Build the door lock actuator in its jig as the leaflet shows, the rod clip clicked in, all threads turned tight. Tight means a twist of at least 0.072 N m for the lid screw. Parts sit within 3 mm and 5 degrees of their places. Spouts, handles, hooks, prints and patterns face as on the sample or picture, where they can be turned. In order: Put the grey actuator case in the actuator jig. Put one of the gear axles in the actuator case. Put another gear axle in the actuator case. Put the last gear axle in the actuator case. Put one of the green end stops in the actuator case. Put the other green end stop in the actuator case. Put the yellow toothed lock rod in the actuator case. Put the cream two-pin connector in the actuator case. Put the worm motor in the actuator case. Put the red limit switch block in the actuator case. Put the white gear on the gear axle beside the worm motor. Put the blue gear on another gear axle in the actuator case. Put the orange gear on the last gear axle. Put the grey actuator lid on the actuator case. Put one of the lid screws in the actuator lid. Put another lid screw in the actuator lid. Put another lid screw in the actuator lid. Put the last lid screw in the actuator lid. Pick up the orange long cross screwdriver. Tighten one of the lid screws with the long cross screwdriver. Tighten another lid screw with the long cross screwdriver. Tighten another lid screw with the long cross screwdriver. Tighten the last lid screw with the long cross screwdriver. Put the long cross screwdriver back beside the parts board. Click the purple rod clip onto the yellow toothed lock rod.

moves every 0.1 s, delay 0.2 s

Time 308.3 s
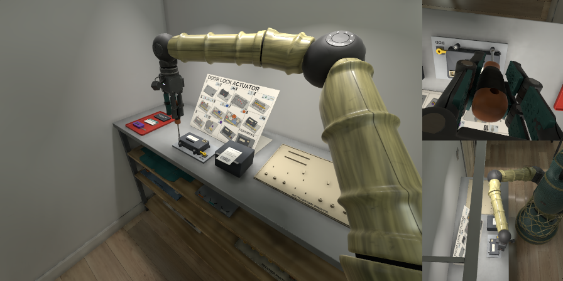C534 R462575416500600501445499583031e567518355

R497504502499555501500e490486492
R498504502499555501500e490486492
R498504502500555501500e490485491
R499504502500556501500e490485491
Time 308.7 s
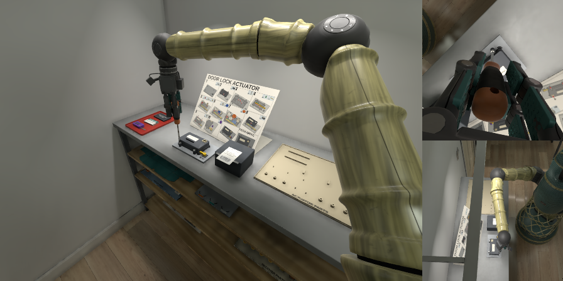C534 R462575417500600501523499597031e563511351

R500505502499556501500e489485490
R501505501499557501500e488484489
R501505500500558501500e488483487
R501505499500556501500e487483487
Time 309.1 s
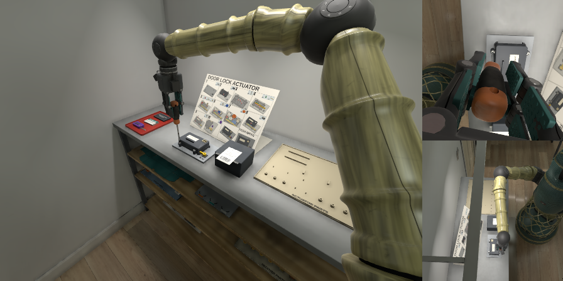C534 R462575418500600501587500550031e558504347

R500505498499547500500e487487489
R499505498498535500500
R499505499498519501500
R499505500499508501500
